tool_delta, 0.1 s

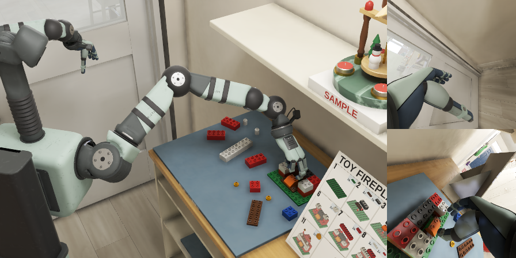R 252 978 1059, 1 100 -2, 45 -2 -89, 42, tips 12 12 104, 20 67 106, 6 66 105, -8 33 55. L -418 829 1498, 0 100 0, -28 0 -96, 81, tips 13 10 103, 18 -89 104, 3 -89 105, -11 -90 102. Base. Camera 1063, -3 61 80, 100 5 0

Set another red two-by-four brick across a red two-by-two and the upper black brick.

R488447500500500502501t500500500i500500500m500500500r500500500 L500500500 B500500500
